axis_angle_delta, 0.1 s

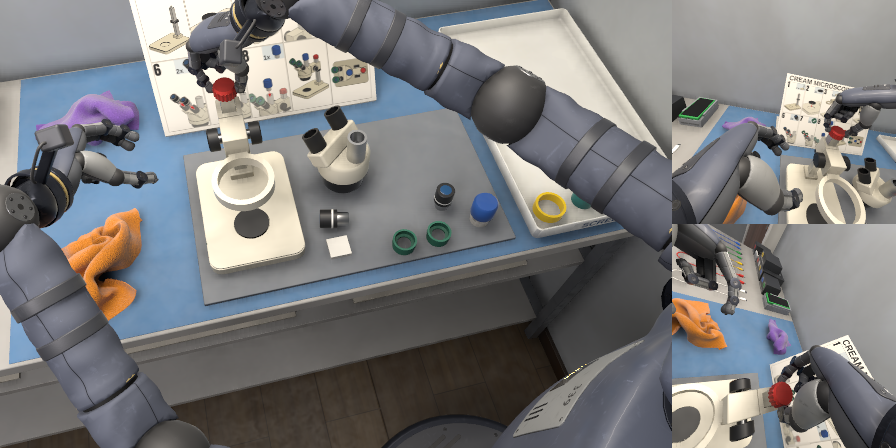R 733 20 1040, 0 0 -100, 88 47 0, 15, tips 2 26 123, 20 66 125, 7 45 69, -10 42 62, -22 41 55. L 688 185 1047, -9 -74 -67, -99 13 0, 56, tips 15 -12 124, 24 -82 125, 7 -82 125, -10 -40 66, -21 -39 59. Base. Camera 158 287 1671, 39 -34 -86, -63 -78 2

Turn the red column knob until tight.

right position: 0.0 -0.3 0.1; rotation: -0.34 0.02 -0.94 0.6; gripper: 0.0; thumb: 1.3 1.3 -0.3; index: -0.3 -1.1 -0.4; middle: 0.0 0.0 -0.1; ring: 0.0 0.0 -0.1; little: 0.0 0.0 0.0
left position: 0.0 -0.1 0.0; gripper: 5.6; thumb: 0.0 0.0 0.0; index: 0.0 0.0 0.0; middle: 0.0 0.0 0.0; ring: 0.0 0.0 0.0; little: 0.0 0.0 0.0
base: 0.0 0.0 0.0
